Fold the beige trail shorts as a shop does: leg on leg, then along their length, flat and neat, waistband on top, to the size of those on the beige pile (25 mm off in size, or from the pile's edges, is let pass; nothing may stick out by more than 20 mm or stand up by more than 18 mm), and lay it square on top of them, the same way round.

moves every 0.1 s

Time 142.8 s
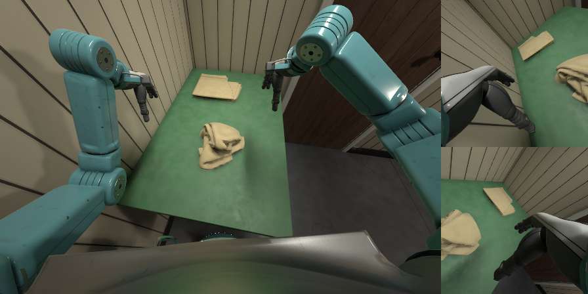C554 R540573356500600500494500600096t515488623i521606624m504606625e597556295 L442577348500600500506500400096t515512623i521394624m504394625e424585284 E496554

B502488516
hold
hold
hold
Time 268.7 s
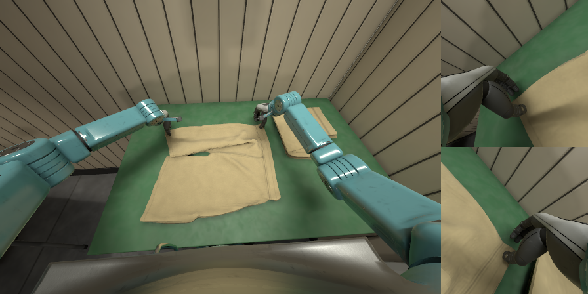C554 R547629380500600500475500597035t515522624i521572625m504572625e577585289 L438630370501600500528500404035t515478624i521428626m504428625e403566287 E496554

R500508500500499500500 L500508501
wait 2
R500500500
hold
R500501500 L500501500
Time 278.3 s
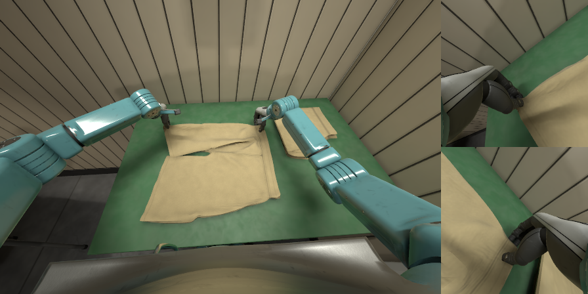C554 R547632378500600499480501598026t515519625i521562626m504559625e577587287 L439620369500600500528500404000t515465624i521453625m505453625e401563287 E496554

Rm500494500
Ri500495500
Ri500495500m500495500
Ri500495500m500494500
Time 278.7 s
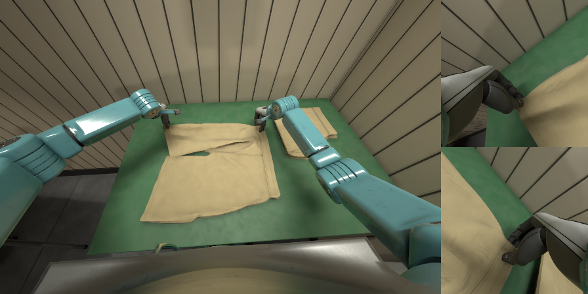C554 R547632378500600499480501598020t515519625i521556626m504553626e577587287 L439620369500600500528500404000t515465624i521453625m505453625e401563287 E496554

Ri500494500m500494500
Ri500494500m500494500
Ri500494499
Rt501508499i500498499m500498499
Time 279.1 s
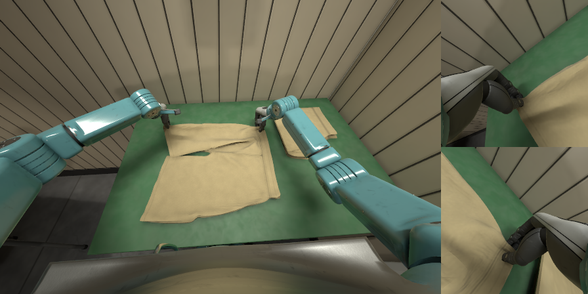C554 R547632378500600499480501598014t515519625i521549625m504547626e577587287 L439620369500600500528500404000t515465624i521453625m505453625e401563287 E496554

Rt502520496i499492496m501495497
Rt503532491i498486493m501492495
Rt504536487i497481490m501490494
R500503500
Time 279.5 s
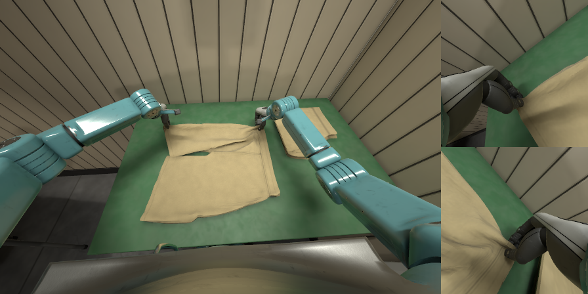C554 R547632378500600499480501598002t515529624i521546624m504546625e577587287 L439620369500600500528500404000t515465624i521453625m505453625e401563287 E496554

Rt504531488i498482491
Rt504532488i497481491
Ri497481490
Rt504533487i497480489
Rt504534487
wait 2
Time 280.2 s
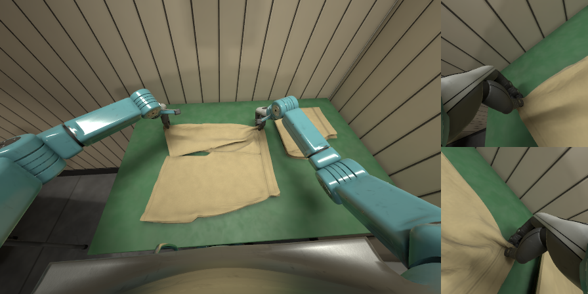C554 R547632378500600500480500598002t515529624i521546624m505546625e577587287 L439620369500600500528500404000t515465624i521453625m505453625e401563287 E496554

R501497499t504534486
R501493498
R502490498
R501488498
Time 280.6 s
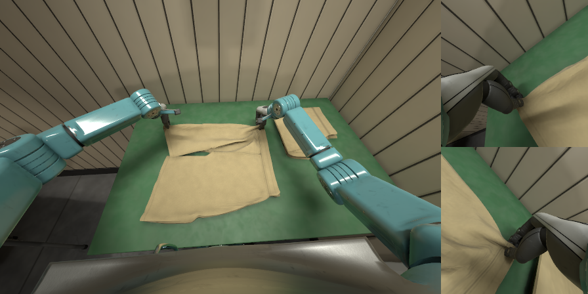C554 R547629377500600500480500598002t515529624i521546624m505546625e578587286 L439620369500600500528500404000t515465624i521453625m505453625e401563287 E496554

R501488498
R501488499
R501488499
R501488499
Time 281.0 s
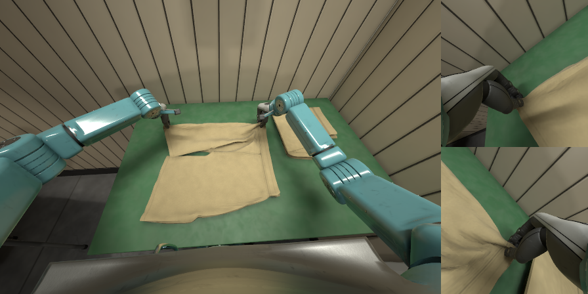C554 R547624377500600500480500598002t515529624i521546624m505546625e579587287 L439620369500600500528500404000t515465624i521453625m505453625e401563287 E496554

R501493499
hold
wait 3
R500499499 L500499500
R500496497 L500491500501501500500
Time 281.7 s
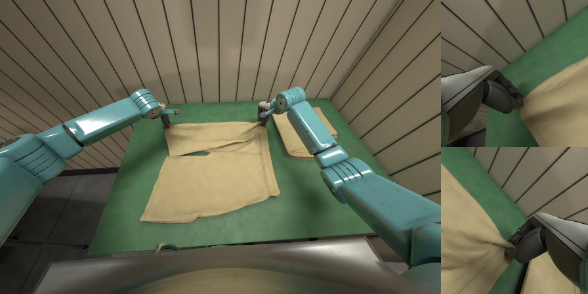C554 R547622376500600500480500598002t515529624i521546624m505546625e580586287 L439620369500600500528500404000t515465624i521453625m505453625e401563287 E496554

R501493496501501500500 L500483501
R501491495502502500500 L500479501502501501500
R500492494 L501479501502502501500
R500492494501501500500 L501479500502502501500
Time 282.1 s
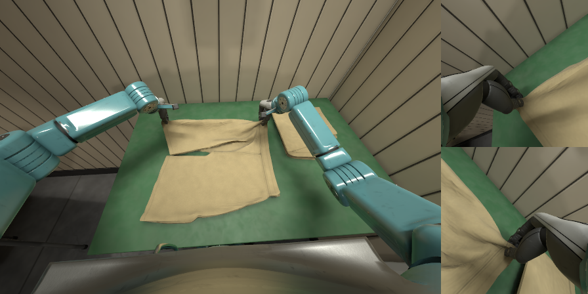C554 R548619374500600502482498598002t515529624i521546624m505546625e581587285 L439612369500600503526503403000t515465624i521453625m505453625e399560287 E496554

R500492494502501500500 L500480500502502501500
R500492494502501501500 L501480500502502500500
R501493494501501501500 L501479500502502500500
R501493494501501500500 L501479501502502501500
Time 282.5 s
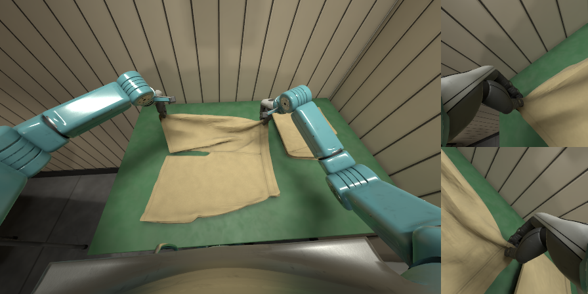C554 R548616372499600504483496599002t515529624i521546624m505546625e583588283 L439603370499600506523506403000t515465624i521453625m505453625e397557286 E496554

R500493495502501500500 L501480500502502501500
R500493495502502500500 L501480500502502501500e496489501
R500493494 L501480500502502500500
R500493494501501500500 L502481500502502500500
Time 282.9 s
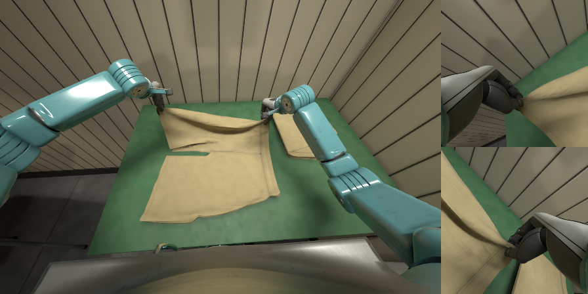C554 R548613369499600506486494599002t515530624i521546624m505546625e584589282 L440594370498600509520510402000t515465624i521453625m505453625e396553287 E496554

R500493495502501500500 L502481500502502501500
R501494494502501500500 L502480499502502501500
R501494494501501500500 L502480499502502500500
R500494494501501500500 L502481498502502500500
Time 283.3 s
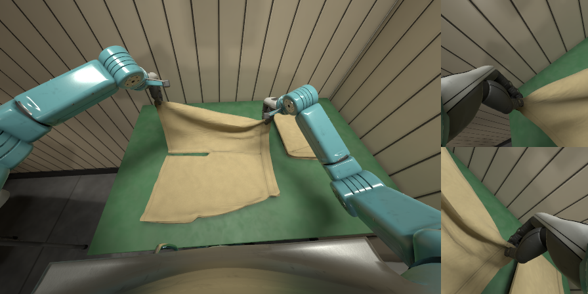C554 R548610367499600509487491599002t515530624i521546624m505546625e586590280 L441586370498599513517513402000t515465624i521453625m505453625e395550287 E496554

R499494495502501501500 L503481498503502500500
R500494495 L503481498503503500500
R500494494501501500500 L503481498502503501500
R500494494501502500500 L503481498502502501500
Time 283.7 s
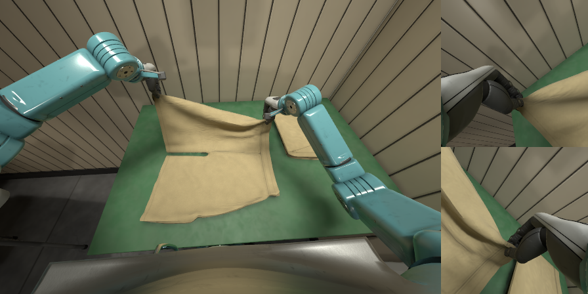C554 R548607365499599511488489599002t515530624i521546624m505546625e587591279 L442578369498599516513516402000t515465624i521453625m505453625e394547287 E496554

R500495494502502500500 L504481497502502500500e498490500
R501495494 L504481497502502500500
R501495495501501500500 L504483497502502500500
R500497497 L502489498
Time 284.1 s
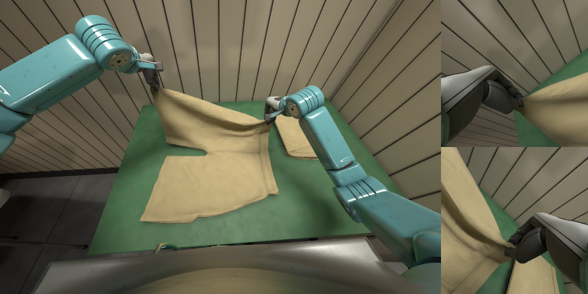C554 R548605363499599513491487599002t515530624i521546624m505546625e587591277 L444570368498598520510520402000t515465624i521453625m505453625e393544287 E496554

hold
hold
hold
hold
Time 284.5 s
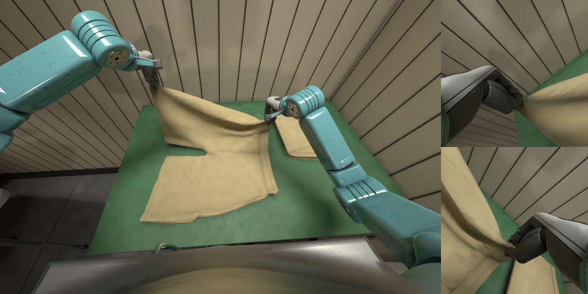C554 R548605362499599513491487599002t515530624i521546624m505546625e587592277 L444569368498598520510520402000t515465624i521453625m505453625e393544287 E496554

hold
R500499500501500500500 B499500500
B491500500
B476500500
